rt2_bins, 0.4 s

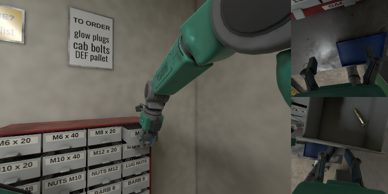R 576 -268 1392, 38 -1 -92, -1 -100 1, 27. L 543 63 1051, 0 0 -100, 0 -100 0, 116. Base. Head -26 -1. Camera 126 -40 1567, 89 -45 2, -45 -89 0

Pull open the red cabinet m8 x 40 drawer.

0 96 128 128 128 128 128 255 128 128 128 128 128 128 0 128 128 128 128 128
